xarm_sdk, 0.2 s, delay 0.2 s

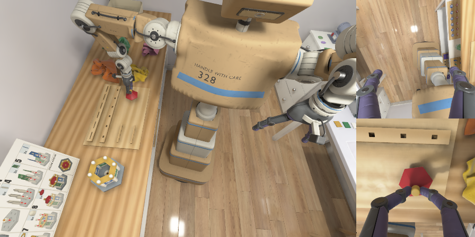R -47 -498 82, 0 -1 -100, -99 -17 1, 12, tips 0 -14 146, 0 14 146. L 294 183 533, 0 0 -100, 0 -100 0, 126, tips 0 75 146, 0 -74 147. Base. Camera 586 -105 972, -50 -5 -86, -23 97 8
right.set_servo_cartesian([-46.5, -498.3, 81.9, 179.6, -0.4, -80.5])
right.set_gripper_position(78)
right.move_thumb(0.0, -14.3, 145.5)
right.move_index(0.0, 13.9, 146.2)
left.set_servo_cartesian([293.9, 183.0, 532.9, -179.9, 0.1, 0.1])
left.set_gripper_position(850)
left.move_thumb(0.0, 74.6, 146.0)
left.move_index(0.0, -74.0, 146.6)
base.move(0.0, 0.0, 0.0)

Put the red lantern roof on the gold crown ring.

right.set_servo_cartesian([35.5, -487.5, 122.5, 179.5, -0.3, -81.9])
right.set_gripper_position(1)
right.move_thumb(0.0, -1.6, 139.8)
right.move_index(0.0, -7.0, 136.9)
left.set_servo_cartesian([293.9, 183.4, 532.8, -180.0, 0.0, 0.1])
base.move(0.1, 0.0, 0.0)
